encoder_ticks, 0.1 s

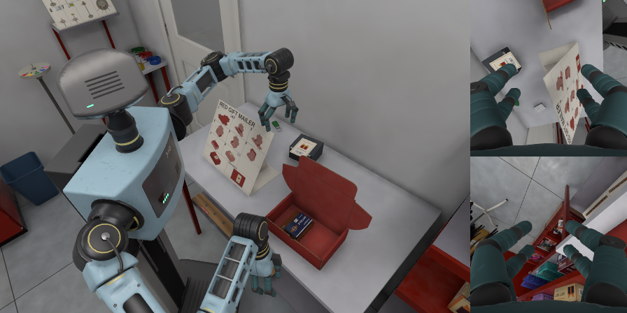R joints 55 39 -72 121 -131 106 170, 411 -136 166, 22 -18 -96, 14 98 -15, 40, tips 18 -28 131, 19 28 131, -19 28 131, -19 -28 131. L joints 95 80 -74 116 -80 108 -109, 392 349 360, 1 -1 -100, -83 -56 0, 79, tips 19 47 131, 19 -48 131, -19 -48 131, -19 48 131. Torso joints 798. Base. Camera 446 -462 991, -19 69 -70, 98 19 -8
2679,2487,1225,3429,561,3250,3987,40,18,-28,131,19,28,131,-19,28,131,-19,-28,131,3133,2961,1203,3367,1143,3274,810,79,19,47,131,19,-48,131,-19,-48,131,-19,48,131,798,0,0,2048

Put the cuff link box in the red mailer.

2680,2486,1224,3428,561,3250,3987,40,18,-28,131,19,28,132,-19,28,131,-19,-28,131,3126,3094,1215,3370,1133,3289,928,79,19,47,131,19,-48,131,-19,-47,131,-19,48,131,798,0,0,2048
